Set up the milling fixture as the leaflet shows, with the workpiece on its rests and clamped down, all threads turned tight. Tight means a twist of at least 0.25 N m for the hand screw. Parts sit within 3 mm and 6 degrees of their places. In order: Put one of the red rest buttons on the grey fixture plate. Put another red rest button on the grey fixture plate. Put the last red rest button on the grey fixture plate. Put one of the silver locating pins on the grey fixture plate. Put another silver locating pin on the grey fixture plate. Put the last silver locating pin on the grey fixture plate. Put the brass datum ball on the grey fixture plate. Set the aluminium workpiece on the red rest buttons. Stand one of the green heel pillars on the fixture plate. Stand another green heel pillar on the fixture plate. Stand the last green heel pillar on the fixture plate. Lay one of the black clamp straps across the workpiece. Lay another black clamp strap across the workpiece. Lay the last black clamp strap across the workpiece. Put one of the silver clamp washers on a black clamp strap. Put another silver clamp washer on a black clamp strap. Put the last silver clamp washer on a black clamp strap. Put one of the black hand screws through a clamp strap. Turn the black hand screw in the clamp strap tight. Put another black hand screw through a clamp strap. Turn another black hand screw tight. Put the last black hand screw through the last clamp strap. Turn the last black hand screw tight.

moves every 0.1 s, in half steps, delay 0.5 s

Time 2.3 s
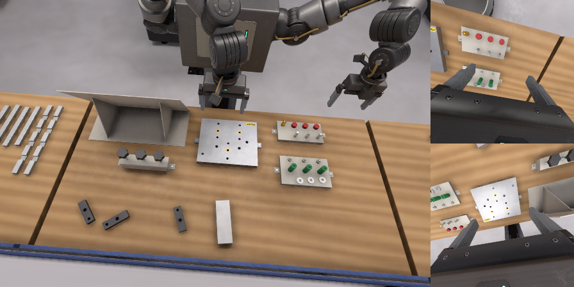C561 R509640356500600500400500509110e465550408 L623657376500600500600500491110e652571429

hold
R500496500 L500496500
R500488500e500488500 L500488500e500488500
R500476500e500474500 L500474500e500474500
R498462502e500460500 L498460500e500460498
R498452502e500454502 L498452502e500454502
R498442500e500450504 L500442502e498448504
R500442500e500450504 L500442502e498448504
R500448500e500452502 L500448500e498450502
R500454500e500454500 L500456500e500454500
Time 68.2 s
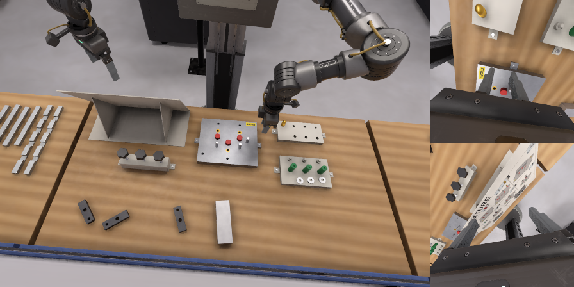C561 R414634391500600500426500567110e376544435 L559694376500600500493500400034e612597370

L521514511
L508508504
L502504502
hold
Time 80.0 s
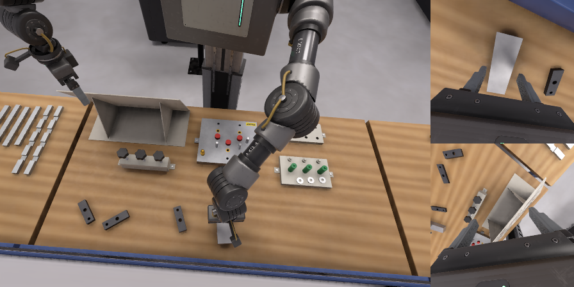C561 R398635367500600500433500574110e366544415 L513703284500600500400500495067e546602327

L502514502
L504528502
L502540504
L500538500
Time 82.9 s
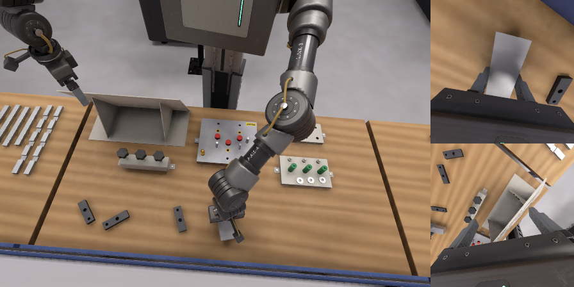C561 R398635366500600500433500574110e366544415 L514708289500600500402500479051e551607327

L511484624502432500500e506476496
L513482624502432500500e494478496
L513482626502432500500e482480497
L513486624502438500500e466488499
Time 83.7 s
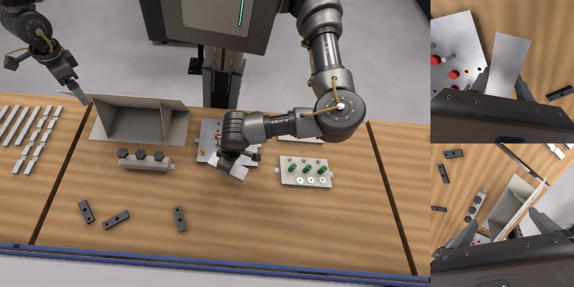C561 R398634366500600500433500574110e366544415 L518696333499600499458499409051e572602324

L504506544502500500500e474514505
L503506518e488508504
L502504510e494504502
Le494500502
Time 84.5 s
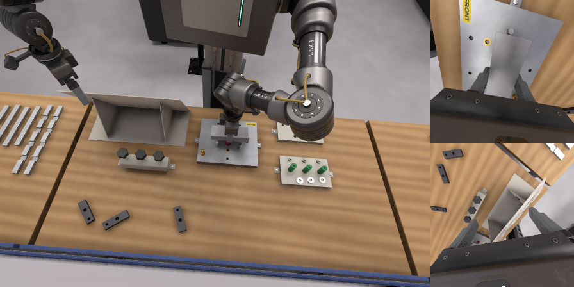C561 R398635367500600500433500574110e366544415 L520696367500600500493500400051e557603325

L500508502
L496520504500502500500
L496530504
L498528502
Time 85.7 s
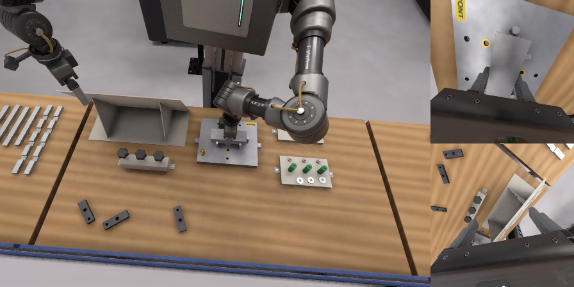C561 R398635367500600500433500574110e366544415 L520703368500600500492500400051e557610327

hold
L500500502500500500520
hold
hold
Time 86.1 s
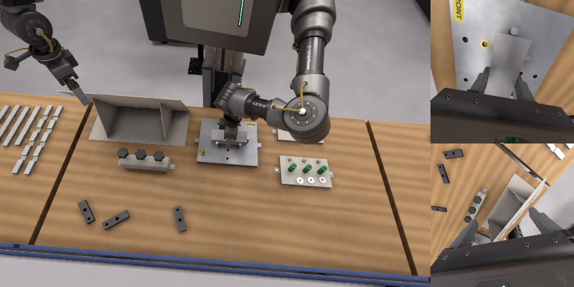C561 R398635367500600500433500574110e366544415 L520704367500600500492500400051e558610327

hold
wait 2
L502492500
L502474500
L500454500
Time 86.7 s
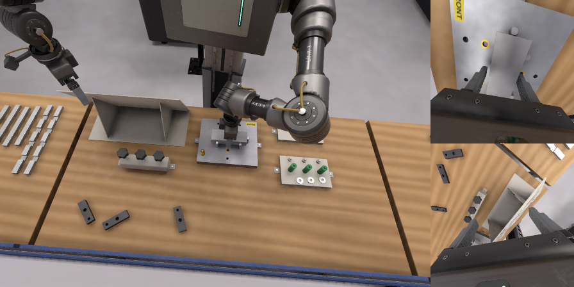C561 R398635367500600500433500574110e366544415 L520704367500600500492500400070e558610327

L500440500e484438491
L500442500e476426493
L500454500e482434493
L500472500e490458496
hold
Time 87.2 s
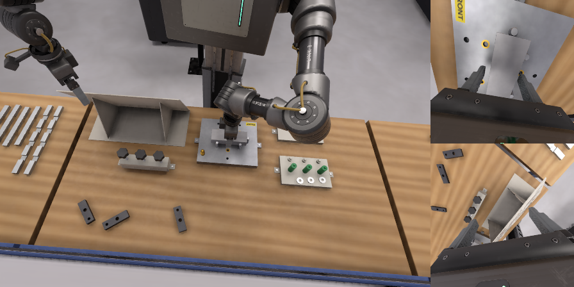C561 R398635367500600500433500574110e366544415 L520702367500600500492500400071e558609326

hold
hold
hold
hold
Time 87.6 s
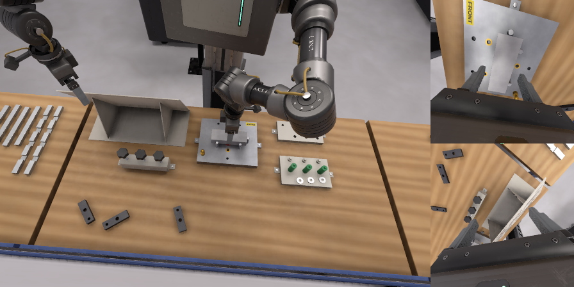C561 R398635367500600500433500574110e366544415 L520691367500600500492500400071e555596324

hold
hold
L498500500
hold
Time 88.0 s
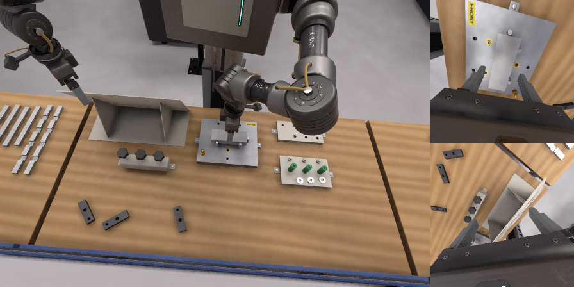C561 R398635367500600500433500574110e366544415 L520690367500600500492500400071e554594324

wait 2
B500500505
B498500517
B496500534
R504498498 L504500500 B495500551
R508498498 B494500564
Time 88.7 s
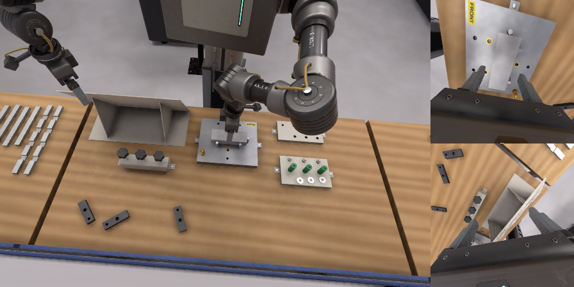C561 R398635367500600500433500574110e366544415 L520690367500600500492500400071e554594324

L506500500 B493500570
B493500570
L500498502500498500500 B493500566
B494500555
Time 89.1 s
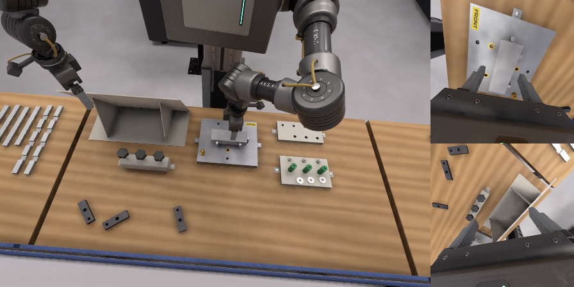C561 R403635361500600500429500570110e367544409 L525690369500600500498500400071e560594327

B496500539
L498500499 B498500520
R496500499
R494500500 L496500499500502500500
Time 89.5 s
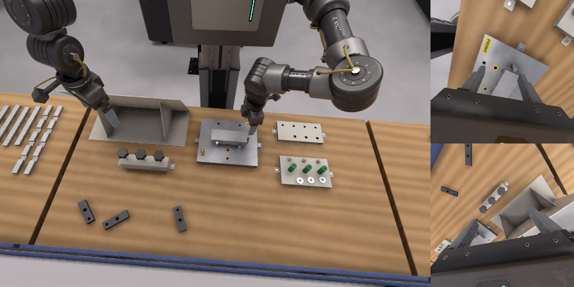C561 R424635344500600500417500555110e378544385 L542690376500600500517500401071e582594341

hold
hold
hold
hold
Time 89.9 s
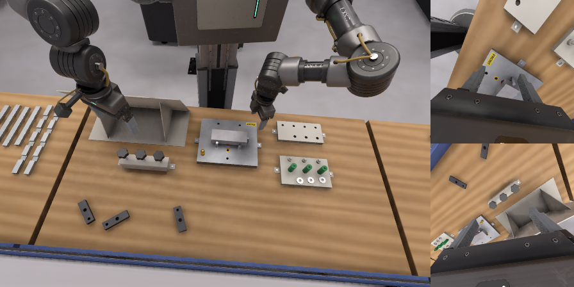C561 R435634338500600500412500547110e387544371 L549690380500600500528500404071e595594352

hold
hold
hold
hold
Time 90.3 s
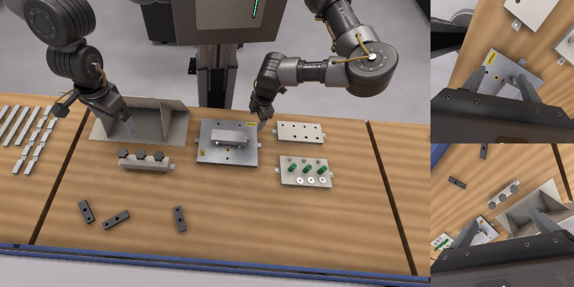C561 R434635338500600500412500547110e387544372 L548689380500600500526500404071e595594352

L509488490500504500467
L521476475500510500500
L539476450500516500500
L554486429500520500500
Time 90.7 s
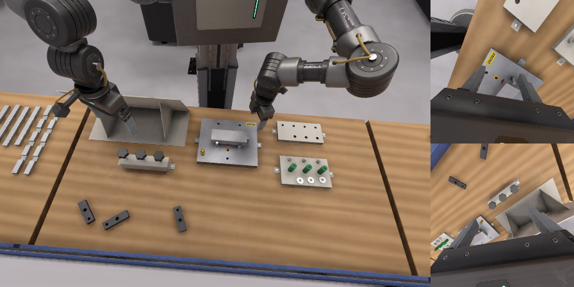C561 R434634338500600500412500547110e387544372 L548690380500600500526500404071e595594352

L565498414500522500500
L568506411500524500500
L567510410500524500500e569488526
Re500500500 L563510413500522500500e553488523
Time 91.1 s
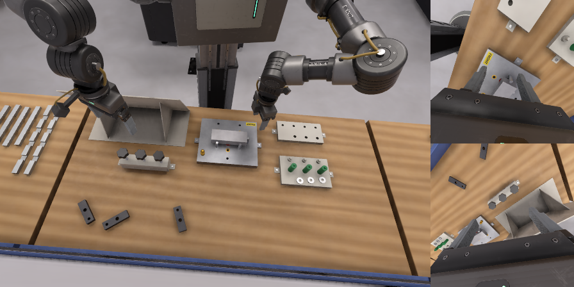C561 R434634338500600500412500547110e387544372 L550687378500600500524500403066e598591352

Re500498500 L563514413498520499500e542494520
Re500496500 L565518414498520499500e534500517
L560520423e522504511
L551520432
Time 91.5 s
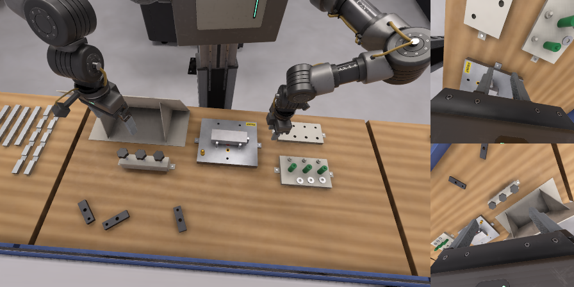C561 R434634338500600500412500547110e387544372 L562686363500600500509500400038e615588357

L534520454
L519516474
L507510490
L504506495
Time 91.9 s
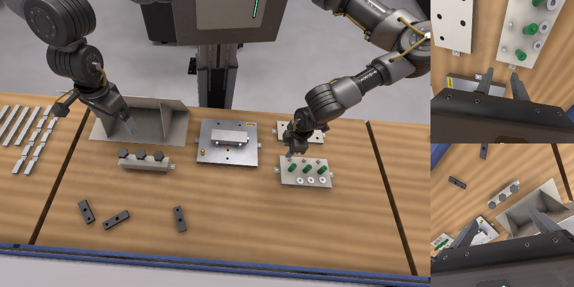C561 R434634338500600500412500547110e387544372 L576689344500600500493500400038e624587362

hold
hold
hold
hold
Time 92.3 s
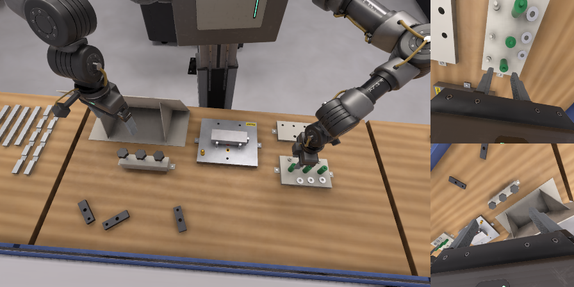C561 R434634338500600500412500547110e387544372 L583693336500600500493500400038e625588362

hold
L500514500
L500532500
L500546500
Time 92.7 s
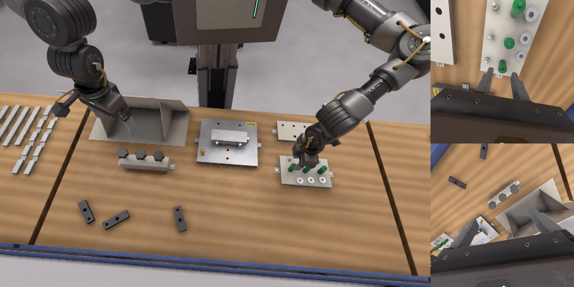C561 R434634338500600500412500547110e387544372 L583694335500600500493500400038e625589363

L501546498
L500536500
L500524500
L500512500
hold
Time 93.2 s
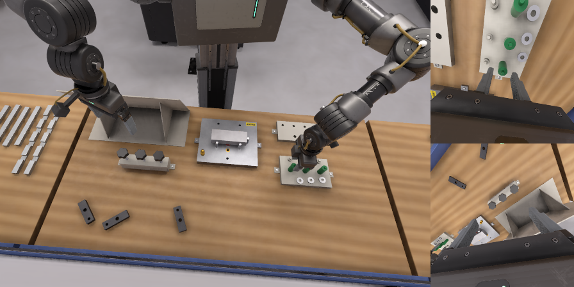C561 R434634338500600500412500547110e387544372 L583698335500600500493500400038e625591362

hold
L500500500500500500462
hold
hold
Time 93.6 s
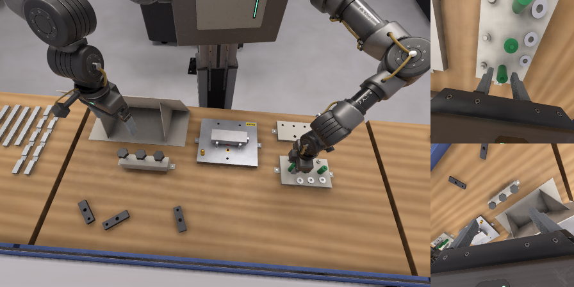C561 R434634338500600500412500547110e387544372 L583704335500600500493500400038e623597362

hold
hold
hold
hold
hold
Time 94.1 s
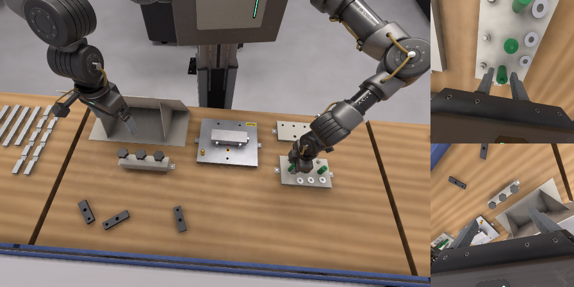C561 R434634338500600500412500547110e387544372 L583705335500600500493500400028e623597362

L499480502
L496456505
L481432515e503452497
L461424530e496444494
L439434548
L422450559
L414470567
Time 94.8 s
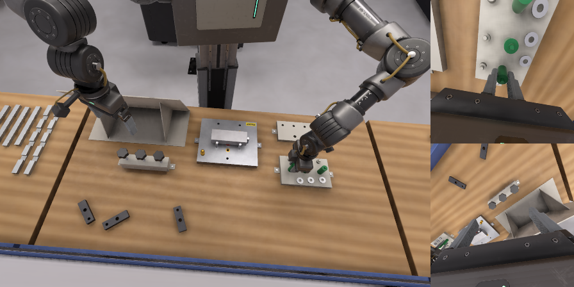C561 R434634338500600500412500547110e387544372 L583704335500600500493500400021e623597362

L410480566
L409488568
L409492569e415504471
L410492570e408500473
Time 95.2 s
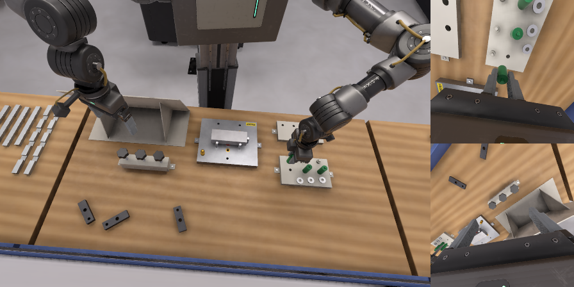C561 R434634338500600500412500547110e387543372 L577690340500600499493499400021e623587361

L408492571
L409492569
L409494569
L409496569
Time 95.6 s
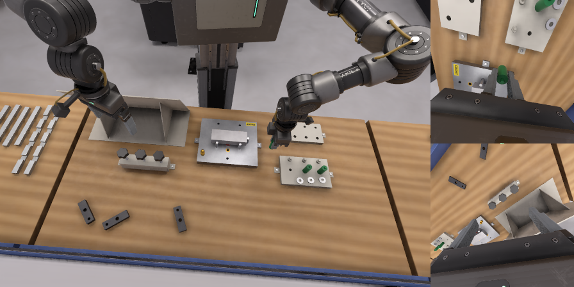C561 R434634338500600500412500547110e387543372 L561686351500600500493500400021e612587356

L409498569
L410506570
L414514567
L424528560e400528518
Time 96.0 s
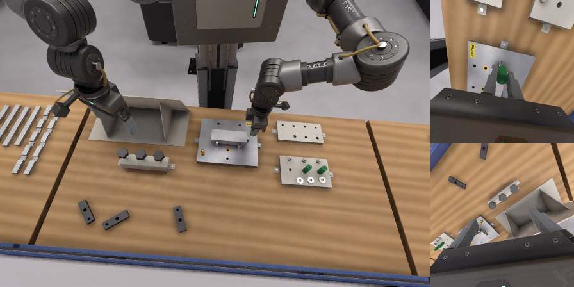C561 R434634338500600500412500547110e387543372 L541685366500600500493500400021e592588351

L442538544
L464538528
L486528512
L499516504
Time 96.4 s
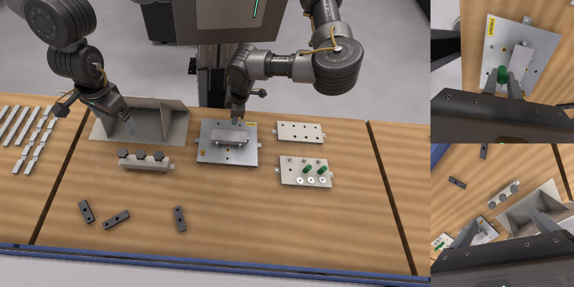C561 R434634338500600500412500547110e387543372 L523685379500600500493500400021e569591350

L502508501
L500504500
hold
hold
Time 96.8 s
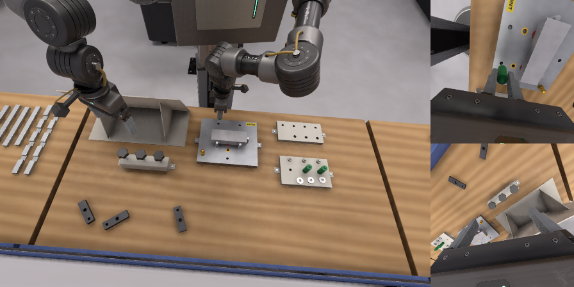C561 R434634338500600500412500547110e387544372 L510691389500600500493500400021e553597354

hold
hold
hold
hold
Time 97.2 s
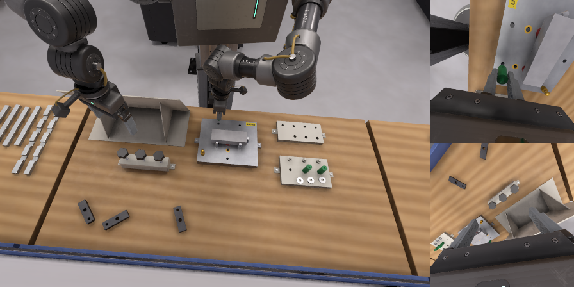C561 R434634338500600500412500547110e387544372 L510694389500600500493500400021e552600354

L502498501
hold
hold
hold
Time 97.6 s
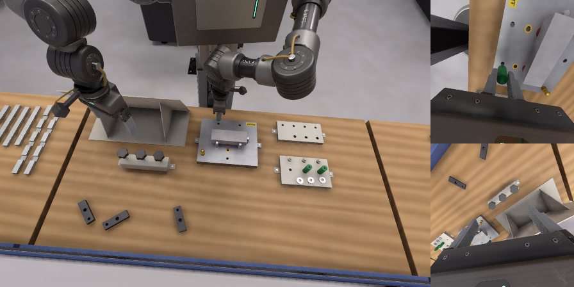C561 R434634338500600500412500547110e387544372 L510694389500600500493500400021e552600354

L501516498
L501534498
L501538498
L501530498
L500524500
L502520501
L500512500
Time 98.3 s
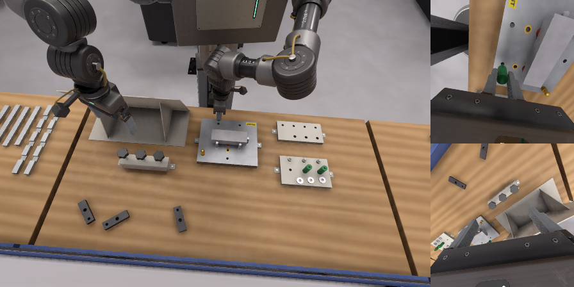C561 R434634338500600500412500547110e387544372 L510695389500600500493500400021e553600354

L500504500
hold
hold
L500502500500500500513
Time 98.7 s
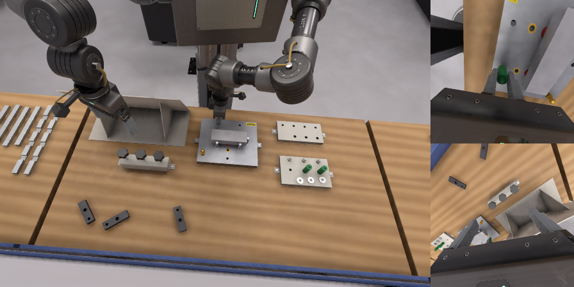C561 R434634338500600500412500547110e387544372 L510701389500600500493500400021e553606355

hold
hold
hold
hold
hold
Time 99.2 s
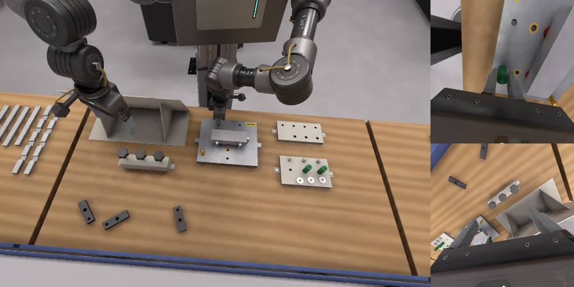C561 R434634338500600500412500547110e387544372 L510703389500600500493500400021e553607356

L502488501
L502468501
L503450499500500500504
L508444496
L526448483
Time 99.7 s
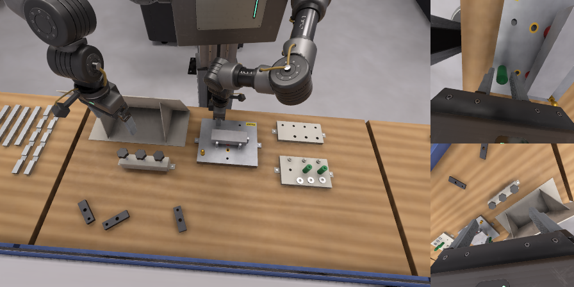C561 R434634338500600500412500547110e387544372 L510703389500600500493500400034e553607356

L558460464
L584476447e600466477
L597486439e615470482
L600494437e626476488
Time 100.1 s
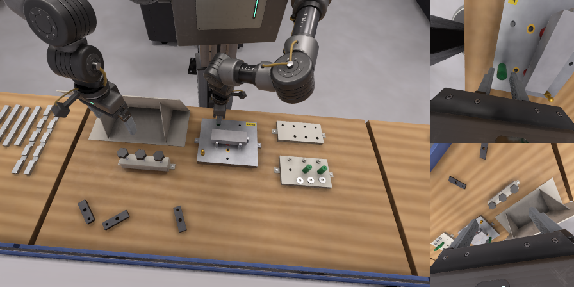C561 R434634338500600500412500547110e387544372 L510699389500600500493500400034e553603355

L597498439e627482497
L598500437e624484506
L596502436e620486513
L598504437e613484519
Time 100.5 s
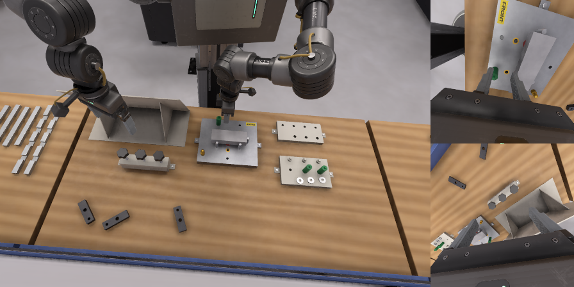C561 R433635338500600500412500547110e387544372 L520690383500600500493500400038e565596351

L597502439e607486526
L600500437e603484531
L599502439
L600502437
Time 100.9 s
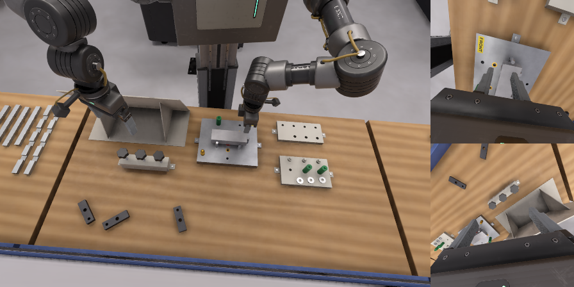C561 R434634338500600500412500547110e387543372 L539689371500600500493500400038e589591351

L599502435
L598504437
L597504439
L595506440e544492527
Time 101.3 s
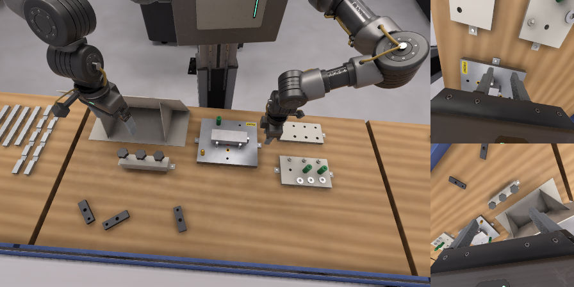C561 R434634338500600500412500547110e387544372 L559689358500600500493500400038e611589356

L584510447e530494518
L564512457
L540514473
L521512488
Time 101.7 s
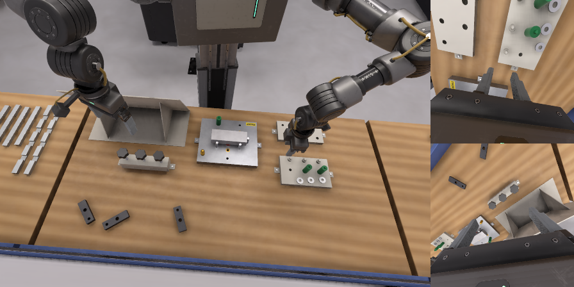C561 R434634338500600500412500547110e387544372 L578690346500600500493500400038e627587363

L510508495
L503504497
hold
L500500500
